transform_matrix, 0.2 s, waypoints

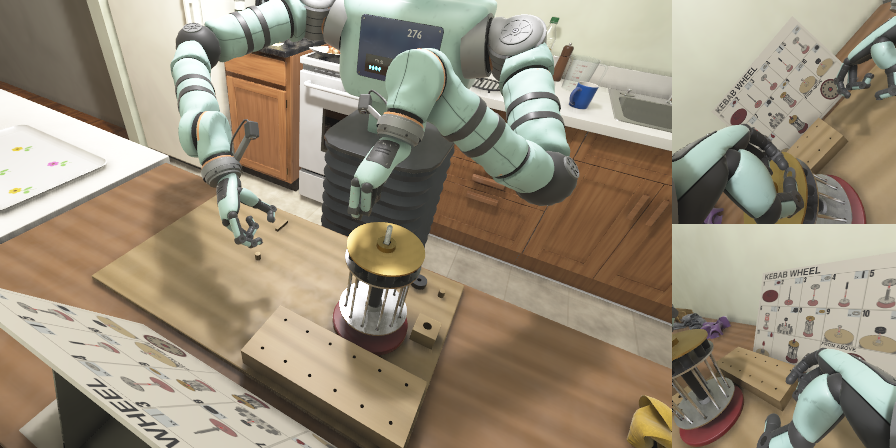R 555 -5 150, -26 74 -62, 96 24 -11, 26, tips 13 13 91, 14 66 92, 5 37 62. L 504 137 219, -1 0 -100, -100 1 1, 5, tips 14 -26 91, 16 -49 92, 5 -37 55. Base. Camera 914 287 541, -71 -34 -62, -48 87 7
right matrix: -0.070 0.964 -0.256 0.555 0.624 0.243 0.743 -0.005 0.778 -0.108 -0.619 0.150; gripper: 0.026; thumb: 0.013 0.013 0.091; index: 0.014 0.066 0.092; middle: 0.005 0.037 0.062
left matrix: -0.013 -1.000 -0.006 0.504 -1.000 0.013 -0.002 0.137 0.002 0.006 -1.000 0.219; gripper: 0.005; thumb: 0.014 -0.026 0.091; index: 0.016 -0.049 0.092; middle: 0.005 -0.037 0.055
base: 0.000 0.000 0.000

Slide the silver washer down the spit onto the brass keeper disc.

right matrix: -0.070 0.964 -0.257 0.555 0.624 0.243 0.742 -0.005 0.778 -0.109 -0.619 0.150; gripper: 0.025; thumb: 0.013 0.012 0.091
left matrix: -0.005 -1.000 -0.003 0.520 -1.000 0.005 0.005 0.172 -0.005 0.003 -1.000 0.240; gripper: 0.000; thumb: 0.014 -0.031 0.089; index: 0.016 -0.045 0.090
